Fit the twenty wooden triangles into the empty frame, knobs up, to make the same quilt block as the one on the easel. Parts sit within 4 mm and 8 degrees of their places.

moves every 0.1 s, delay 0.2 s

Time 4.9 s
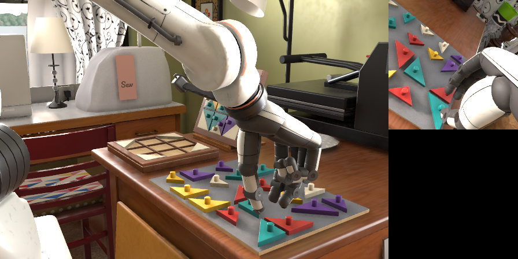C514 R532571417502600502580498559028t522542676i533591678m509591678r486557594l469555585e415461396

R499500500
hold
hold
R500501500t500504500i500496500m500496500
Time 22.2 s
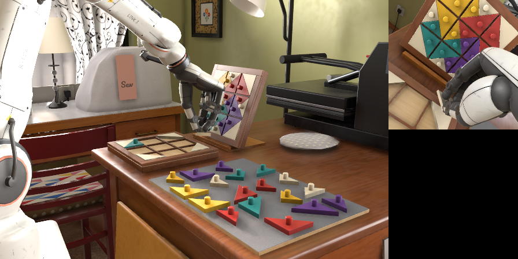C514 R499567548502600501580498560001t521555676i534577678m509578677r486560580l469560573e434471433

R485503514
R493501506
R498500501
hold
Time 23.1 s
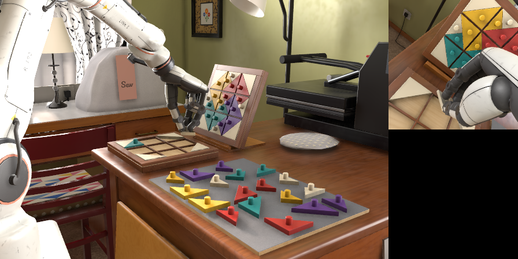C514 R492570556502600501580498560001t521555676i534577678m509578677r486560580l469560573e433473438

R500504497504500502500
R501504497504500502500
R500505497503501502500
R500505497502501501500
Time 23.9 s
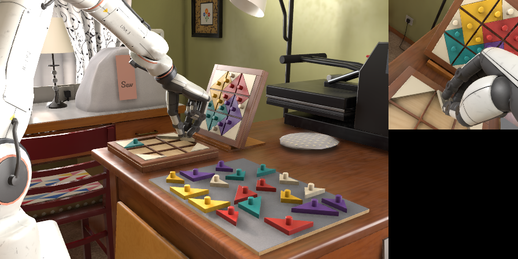C514 R492574555498600509581497559001t521555676i534577678m509578677r486560580l469560573e434473436

R504501498
R504500498
R502500500497500498500
R499501502495500497500
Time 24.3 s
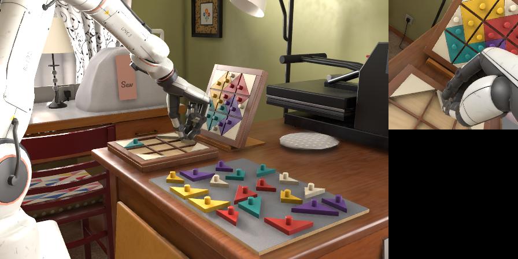C514 R493576555498600509581497559001t521555676i534577678m509578677r486560580l469560573e434473437

R498501503495500497500
R498501502497500497500
hold
R500500500
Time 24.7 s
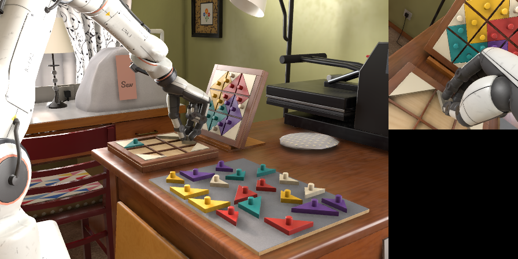C514 R493577556501600502581498559001t521554676i534576677m509577677r486560580l469560573e434475440

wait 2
Rt501509497i499497499m500497499r500501500
R500499499t501503499i499503500m500502500r500499502l501498503
Rt500493500i500511501m500510501r500498506l501498504
R500498499t500488500i500513500m500513500r500498508l502496508
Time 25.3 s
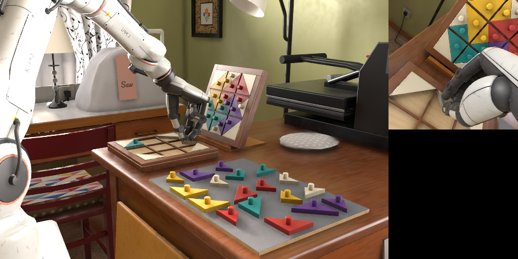C514 R492577556502600502581497559001t521554676i534576677m509577677r486560580l469560573e434475440

Rt500487500i500511500m500512500r500499506l501498509
R500496499t500493500m500506500
R499490499r500500503l500500503
R500484498r500500503
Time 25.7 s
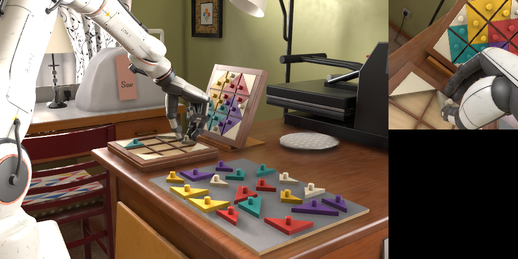C514 R493577556502600502581497559028t521542676i534590678m509591677r486558589l470555583e434475440

R501481496r500500503
R504482490r500500503
R511486479r500499502
R519490467499500501500
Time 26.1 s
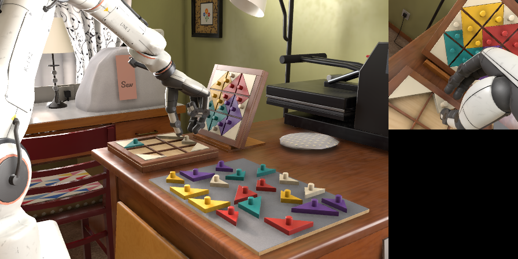C514 R493570555502600502581497559030t521541676i534591678m509592678r486558592l470555584e433473437

R525495457
R527498452
R528499449500500500500
R528499450
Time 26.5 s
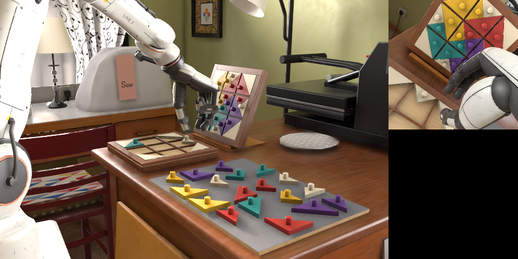C514 R502567540502600502580498559030t521541676i534591678m509592678r486557594l470555584e433468426

R528499450
R528500450
R528499449
R528499450499500500500
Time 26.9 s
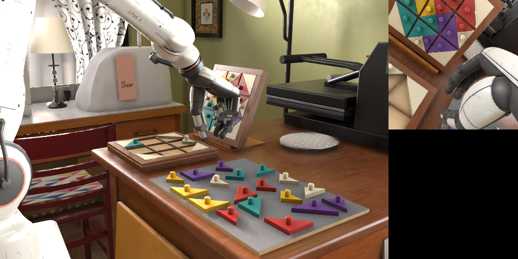C514 R514567518502600502580497560030t521541676i534591678m509592678r486557594l470555584e432464414

R528499451
R528499450
R528499450
R528499450
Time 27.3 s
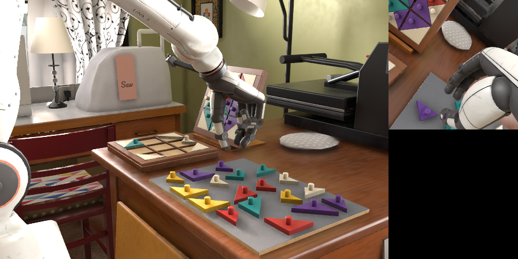C514 R527567497501600502580498560030t521541676i534591678m509592678r486557594l470555584e431463407

R528500450
R528500450499499500500
R528501450
R528503451
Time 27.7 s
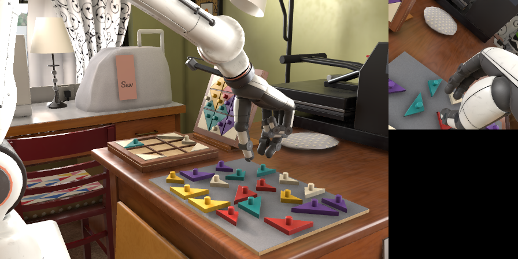C514 R539567475501600502580498560030t521541676i534591678m509592678r486557594l470555584e432463403

R528506451
R526508453
R522509461
R516508471500500499500
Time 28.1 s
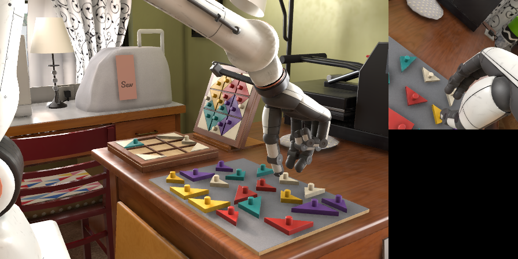C514 R552569454501600502580498560030t521541676i534591678m509592678r486557594l470555584e438464401

R509506482
R504504491
R501502497
hold
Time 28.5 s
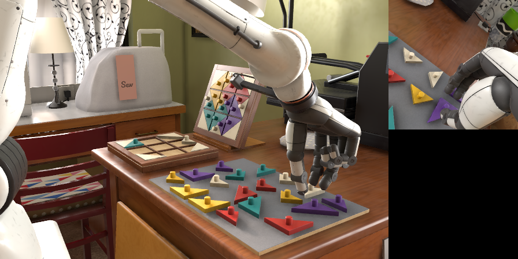C514 R558572442501600503580497560030t521541676i534591678m509592678r486557594l470555584e442465400

hold
hold
hold
hold
hold
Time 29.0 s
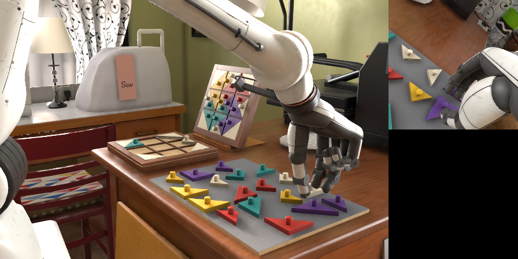C514 R559573442502600502580497560030t521541676i534591678m509592678r486557594l470555584e442465400

R499499501
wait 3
R500504499t500504500i500496500m500496500
R500510498
R500513499t500504500i500496500m500496500
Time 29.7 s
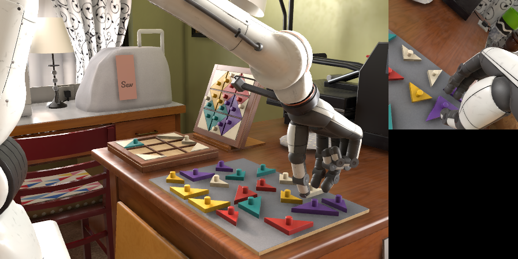C514 R559574442502600502580497560028t521542676i534590678m509591678r486557594l470555584e442465401

R500511499t500504500i500496500m500496500
R500509499i500496500m500496500
R500506499t500504500i500496500m500496500
R499503500t500504500i500496500m500496500
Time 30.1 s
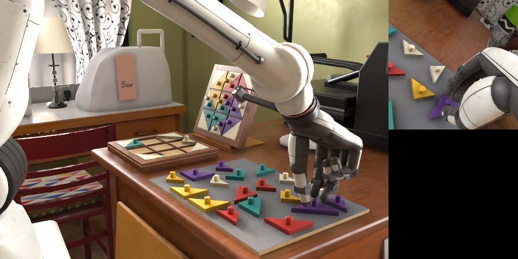C514 R559579442502600502580498560016t522547676i534585678m509585678r486557594l470555584e445466401

Rt500504500i500496500m500496500
Rt500505500i500496500m500496500
Rt500505500i500495500m500501500
Rt500505500i500495500
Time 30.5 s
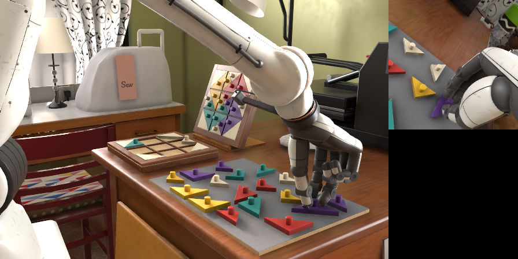C514 R559579442502600502580498560008t522551677i534580678m509581678r486557594l470555584e445466401

Rt500505500i500495500
Rt500505500i500501500
Rt500503499i499498499m500498499r500500499
R500501500t500506497i499497498m500496498r500501497l500501497
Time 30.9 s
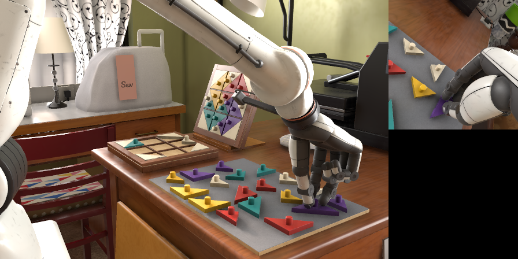C514 R559579442502600502580498560003t521555677i534576679m509583678r486557594l470555584e445466401

R500494500t501509496i499494498m500495498r500500496l501501496
R499484500r500500496l501501496
R496476502i499497499r500500496l501501496
R492476506m500495498r500500496
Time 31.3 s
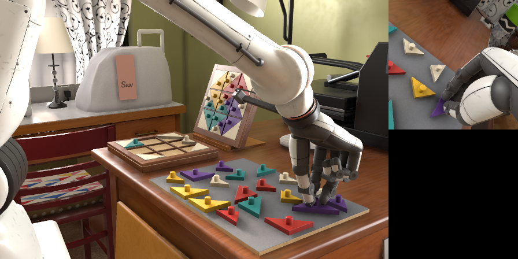C514 R559577442502600502580497560000t521557676i534574677m509582677r486557590l470556580e444465401

R482478516t501507498r500501496l500501497
R471482526499500500500r499501496l500501497
R463488533
R458493537r500501496l500501497
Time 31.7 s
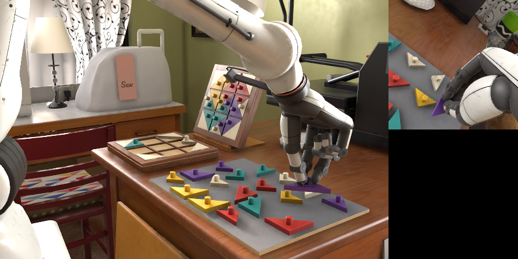C514 R551567449502600502580497560000t521557676i533574677m509582677r486558584l470558576e434463400

R457497538
R456499539
R457500538r499502498l500501499
R457500538
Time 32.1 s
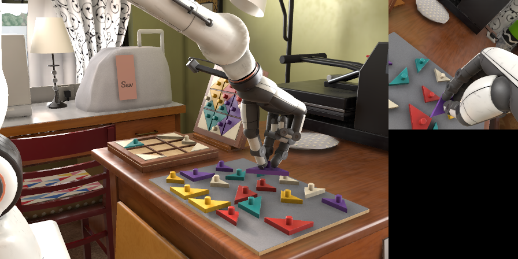C514 R533566466503600501580497560000t521557676i533574677m509582677r486559581l469559573e423462399

R457499538
R456499539
R457499539
R458500539
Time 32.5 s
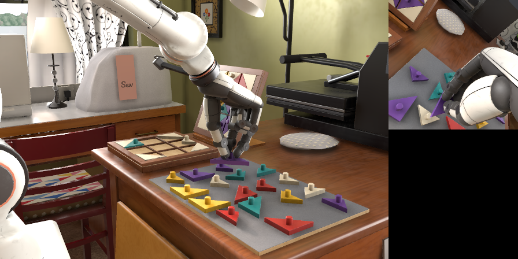C514 R514566483503600501580497560000t521557676i533574677m509582677r486560580l469560572e417461396

R457500539
R457500538
R457501539501500501500
R457502539
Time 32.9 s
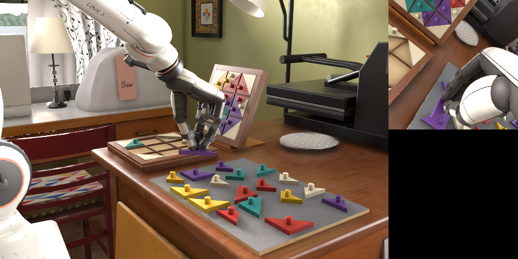C514 R495566500503600501580497560000t521557676i533574677m509582677r486560580l469560572e418461396

R458504538
R461505535
R467505530501500501500
R475505523
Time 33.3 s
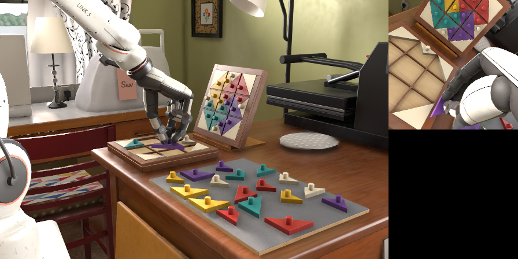C514 R477567517503600501580497560000t521557676i533574677m509582677r486560580l469560572e420462403

R485504513
R493502506
R498501501
hold
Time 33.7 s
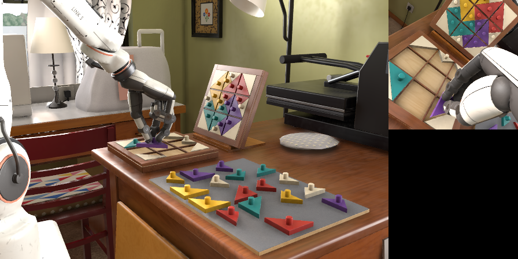C514 R469569525503600501580497560000t522557676i533574677m509582677r486560580l469560572e421462408

hold
hold
hold
hold
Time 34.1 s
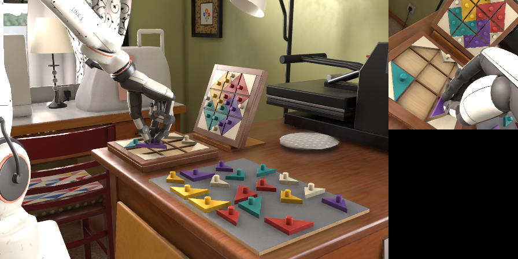C514 R469570525502600502580497560000t522557676i533574677m509582677r486560580l469560572e421462408

R501499498t500507498i500498500m500494498r500501499
hold
hold
Rt500506498i499499499
Rt500505499r500501500
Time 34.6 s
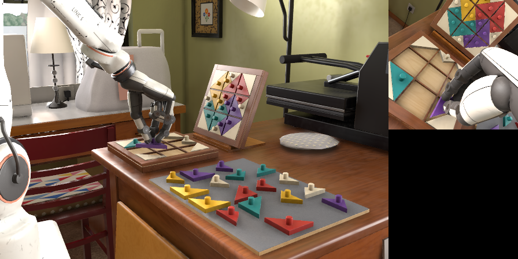C514 R469569524502600502580497560000t521557676i534574678m509582678r486561579l469560572e421462408

Rl501499500
R500502499500500499500m499495498
R499504498501500498500
R498505498501500497500
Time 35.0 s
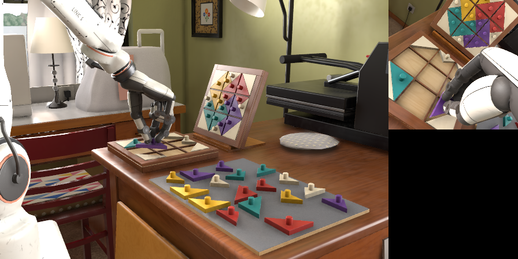C514 R469570524503600501580497560000t521556677i533574677m509582678r486561579l469559572e421462408

R498504498501500497500
R498505499501500498500
R499505499
R500505499
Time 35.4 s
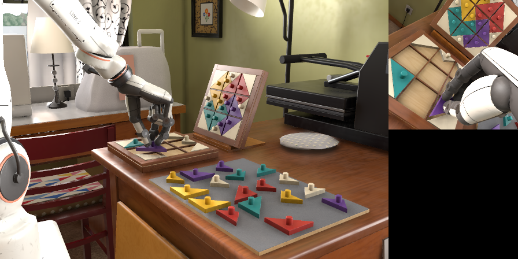C514 R468572524506600503580493560000t521556677i533574677m508581678r486561579l469559572e420462408

R500504499501500499500
R501503498
R502501497501500498500
R502501497
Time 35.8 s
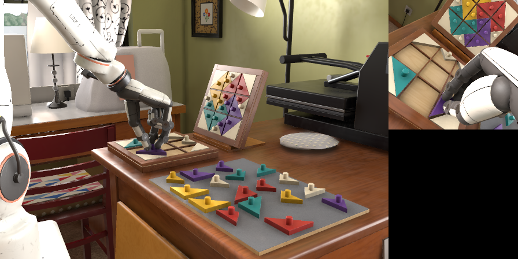C514 R469574524507600504580492560000t521556677i533574677m508582678r486561579l469559572e421462409

R500501498
R498501498t499506498i500499500
R495501498m500494498
R496501498
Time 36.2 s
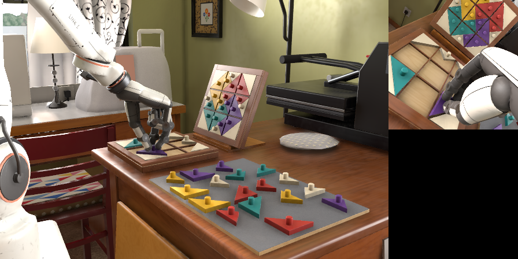C514 R469575524509600504580491560000t521557676i534575678m508582678r486561579l469559572e420462409

R500501499499500503500t500503499m500495498
R501503500498500505500t500504498i499498499
R502504501498500505500t500505498i499497499m500494497
R502504500t500506498
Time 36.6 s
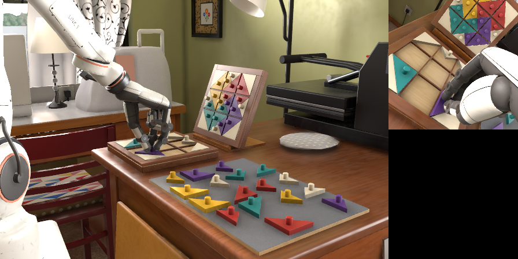C514 R468575524506600503580494560000t521558676i534575678m508581678r486561579l469559572e421462409

R501504499499500502500
R500499499500500500500
Rt500507498
hold
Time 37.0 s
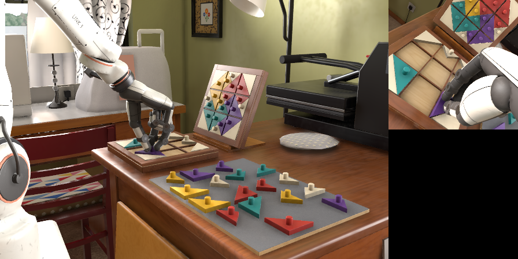C514 R468575524503600502580496560000t521557676i533574678m508580677r486561579l469559572e421462410

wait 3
Rt500504499i500499500m500497499
R501500498
R502500497
R502501498m500496498
R501502499
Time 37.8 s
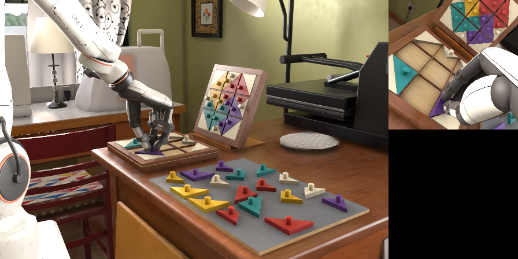C514 R468575524503600502580496560000t521557676i534574678m508581677r486561579l469559572e421462410

R500502500
R499503500m500497499r499500500
hold
Rt500505498
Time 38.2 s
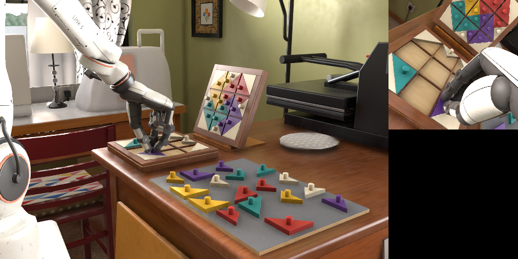C514 R469576524503600502580496560000t521557676i534574678m508581677r486561579l469559572e421463410

Rt500506498m500496498
Rt500507498i499498499m500495498
Rt500506498m500496498
Rt500502500i500499500m500499500
R500500499t500499500i500501500m500501500l500500501
Rt500498500i500502500m500501500l500500501
R500499499t500498500i500502500m500502500l501500500
Rt500497500i500503500m500503500l501500499
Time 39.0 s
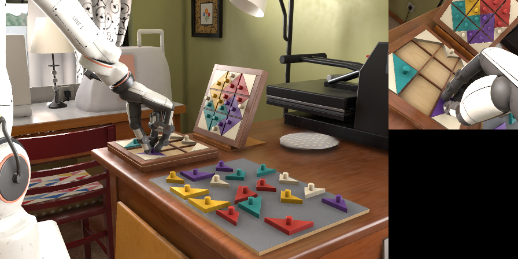C514 R469576524503600502580496560002t521556676i534575678m508582677r485561580l468559573e421463410

R500497499t500495500i500507500m500506500r500499501l501499501
R500492499t500489500i500514501m500513501r501497504l501498505
R500485499t500489500i500515500m501511501r501496506l501498504
R502482497i500508500m501504501r500498508l501498507
